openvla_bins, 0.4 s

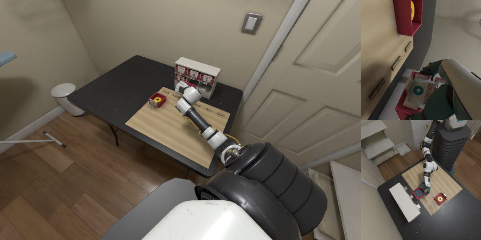R 31 -190 832, 36 -23 91, -89 -39 25, 79, tips 14 1 125, 23 95 126, 6 95 125, -10 43 56, -22 41 51. Base. Head -40 49. Camera 1387, 5 -61 -79

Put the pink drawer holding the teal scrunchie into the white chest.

145 110 156 129 129 127 170 129 128 129 128 128 128 128 128 128 128 128 128 128 128 128 128 128 128 128 128
